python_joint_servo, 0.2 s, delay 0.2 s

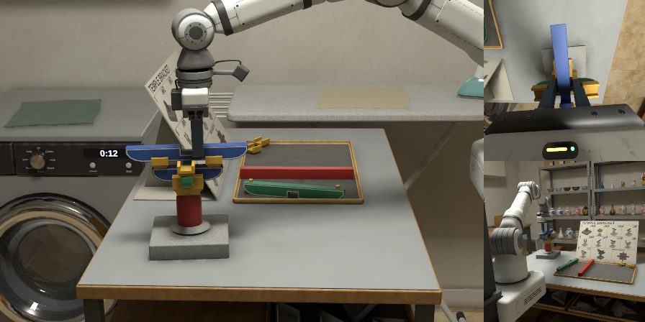R joints -16 53 55 0 73 10, 737 198 198, -1 0 -100, -11 99 0, 30. Torso joints 557. Base. Camera 534 1645 648, 8 -95 -31, -100 -8 -2
arm.servo_j([-0.284, 0.924, 0.957, 0.000, 1.267, 0.173])
arm.gripper.move(0.030)
torso.move(0.557)
base.move(0.000, 0.000, 0.000)

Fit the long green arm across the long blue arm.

arm.servo_j([-0.283, 0.902, 0.927, 0.000, 1.317, 0.172])
